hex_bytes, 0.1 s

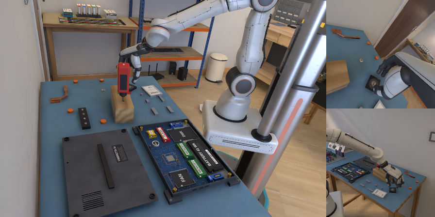R -106 488 1045, 0 100 -1, -83 0 55, 42, tips 21 35 177, 34 98 178, 9 98 178, -14 57 94, -30 55 85. Base. Camera 1345, 7 52 85, 99 -13 0

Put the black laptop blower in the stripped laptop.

8027FF835800800800B1B800800800800800800800800800800800800800800800800800800
